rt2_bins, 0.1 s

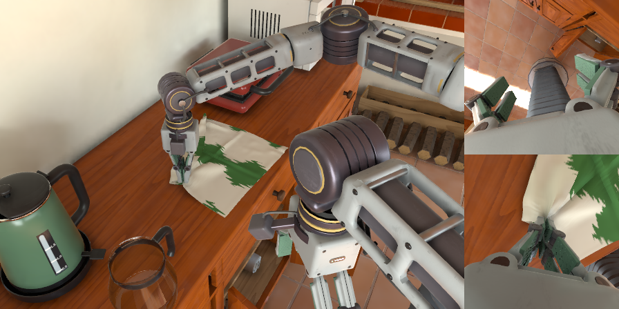R 610 -554 43, 1 2 -100, -94 33 0, 2. L 505 -56 244, 0 0 -100, 0 -100 0, 112. Camera 684 208 732, -20 -74 -64, -97 25 0

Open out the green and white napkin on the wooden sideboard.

0 128 128 128 128 128 128 251 128 128 128 128 128 128 0
